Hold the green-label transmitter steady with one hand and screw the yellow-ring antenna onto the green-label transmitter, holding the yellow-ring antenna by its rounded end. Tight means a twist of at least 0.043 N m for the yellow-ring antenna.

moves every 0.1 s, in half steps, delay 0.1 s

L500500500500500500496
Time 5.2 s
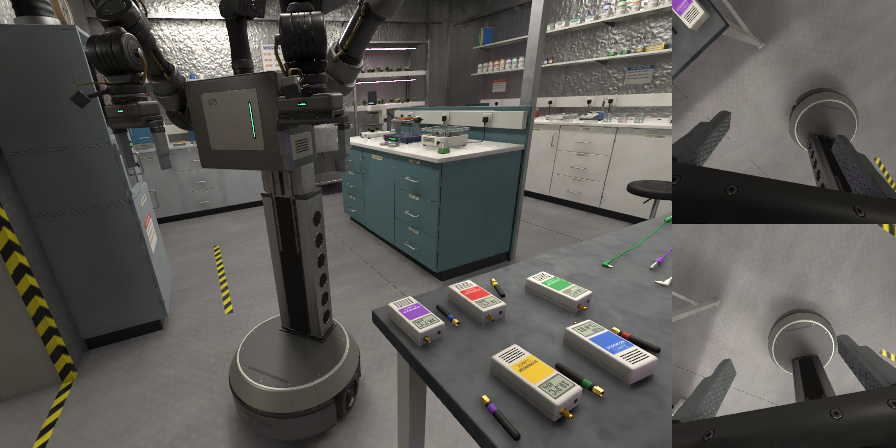C521 R397529426500600500411500545110e369432482 L489532403500600500411500545110e538439437

L506502498
L516508494496498501485
L535516488491494502500
L555526481487492503484
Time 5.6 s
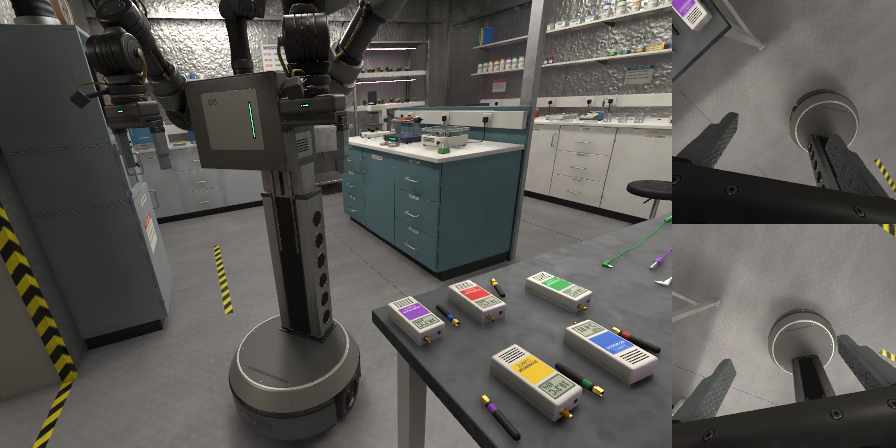C521 R397529426500600500411500545110e369432482 L491533402500600499410500544095e539439437

L577536473483488504500
L592544466478486505483
L602548462477486507500
L605548463477486507483
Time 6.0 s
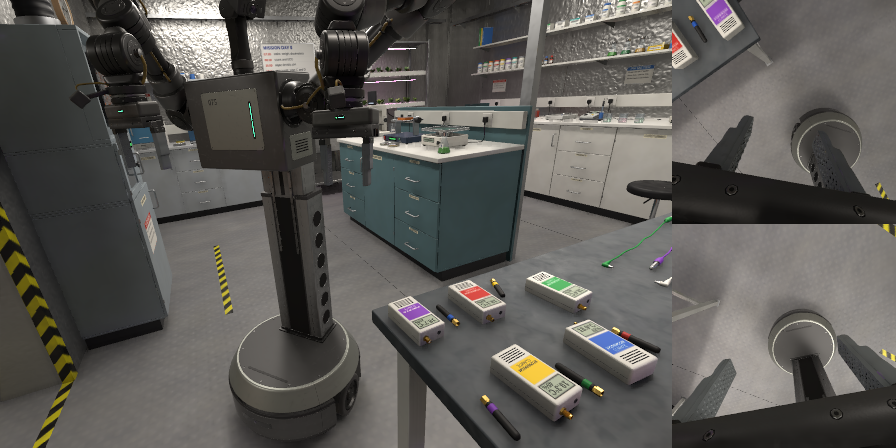C521 R397529426500600500411500545110e369432482 L506540397497599487407502537064e552450441

L606548461475484505500e587604555
L605548463475484505486e566578562
L605550463474484504500e549546569
L604548461475486505494
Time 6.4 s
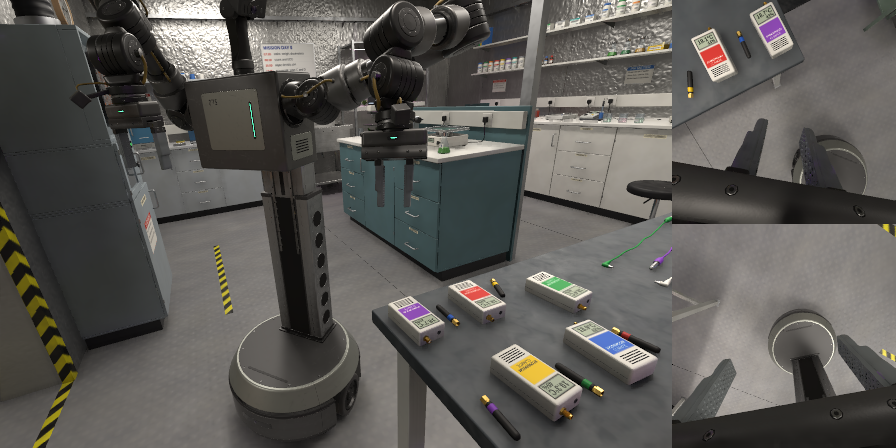C521 R397529426500600500411500545110e369432482 L526549389494596471404502528036e569469451

L606548461475484505500
L609546461475484505500
L609546464475484505500
L605548465475484505496
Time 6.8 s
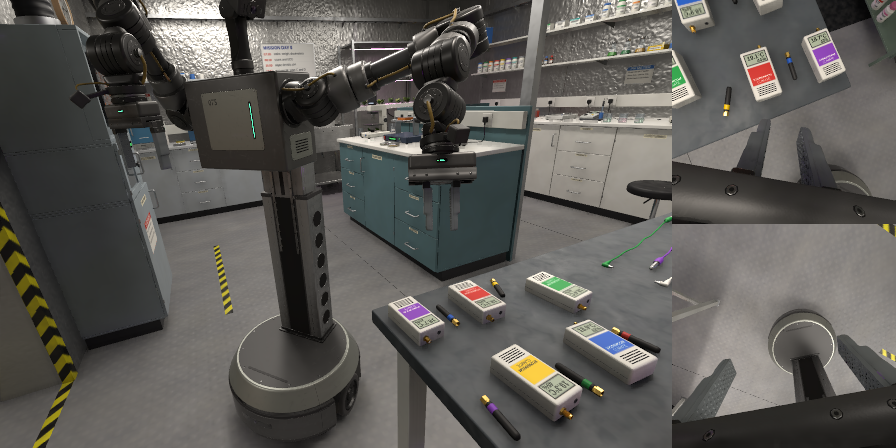C521 R397529426500600500411500545110e369432482 L546559382493590456402501518030e575473463

R498500501 L595548469477486504500
L576546475481488503500
L551540483489492502500
L531530490493496501500
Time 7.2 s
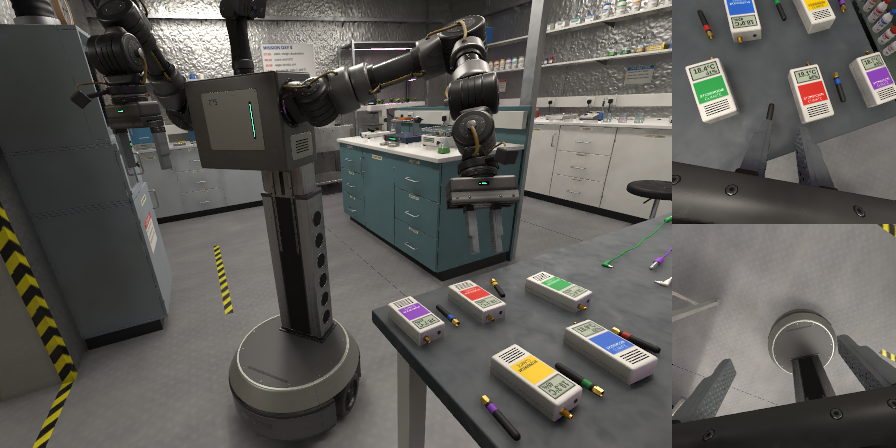C521 R397529426500600500411500545110e369432483 L562568376495583445400500509026e577477467

L515518495496498501500
L504508499
hold
hold
